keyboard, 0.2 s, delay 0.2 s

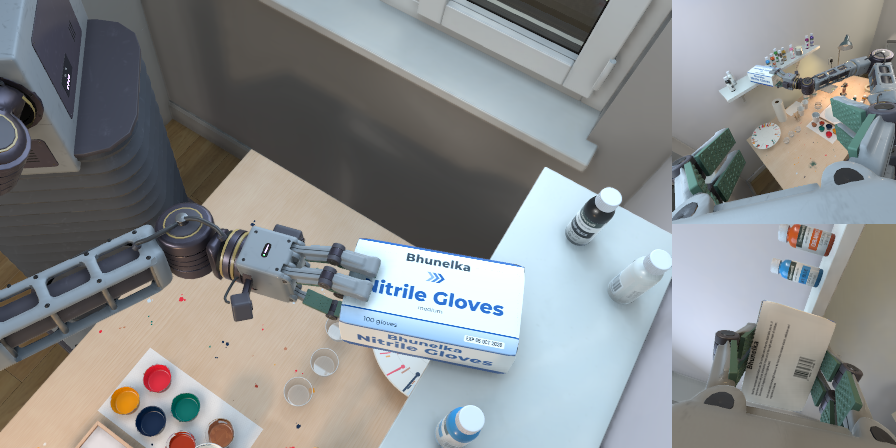R 68 682 265, 94 -12 -32, 12 99 -3, 73. L -196 461 810, 33 44 -84, -92 -4 -38, 112. Camera 1264, 5 89 46, 100 -5 0

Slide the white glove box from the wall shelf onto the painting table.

R> a20 f16 w5 k1 l5 x4
